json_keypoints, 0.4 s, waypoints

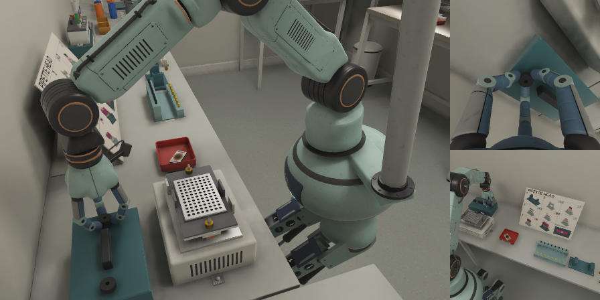R 515 218 84, 0 0 -100, -36 93 0, 20, tips 0 -17 146, 18 10 147, -15 9 147. Base. Camera 343 715 587, -12 -80 -59, -99 15 0
{"arm": {"points": [514.4, 218.5, 203.6, 522.0, 199.4, 83.7, 507.6, 237.2, 83.6], "thumb": [0.0, -17.2, 146.4], "index": [17.5, 9.6, 146.7], "middle": [-15.1, 9.0, 146.7]}, "base": [0.0, 0.0, 0.000]}

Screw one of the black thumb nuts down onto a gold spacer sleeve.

{"arm": {"points": [507.4, 214.9, 242.0, 513.1, 203.1, 122.1, 502.7, 226.5, 122.0], "thumb": [0.0, -9.7, 142.9], "index": [7.1, 4.1, 141.6], "middle": [-4.3, 2.4, 141.5]}}
